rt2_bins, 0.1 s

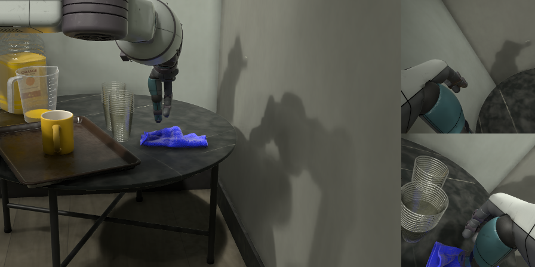R 893 -265 488, 0 2 -100, 75 66 1, 27, tips 21 34 153, 30 81 155, 6 81 154. L 790 100 855, 14 0 -99, -99 0 -14, 119, tips 21 14 152, 30 -130 154, 6 -130 154. Camera -138 -1476 1001, 66 67 -34, 72 -69 4

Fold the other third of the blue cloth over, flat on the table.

0 128 128 129 127 127 131 198 128 128 128 128 128 128 128 128 128 128 128 128 128 128 128 0 128 128 128 128 128 128 128 128 128
